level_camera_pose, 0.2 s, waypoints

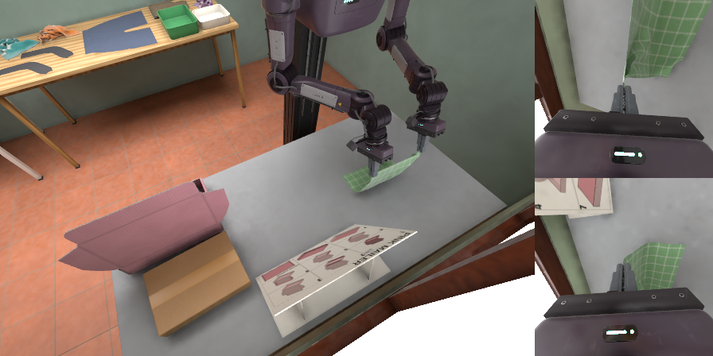R 344 719 502, 17 93 -33, -43 37 82, 2. L 548 719 608, 17 93 -33, -43 37 83, 2. Base. Camera 885, -4 83 56, 100 4 0
R586680376517593467457537582002 L637680402517593467457537583002 B500500500

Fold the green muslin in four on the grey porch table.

R588685373517593467457537582003 L639685399517593467457537582000
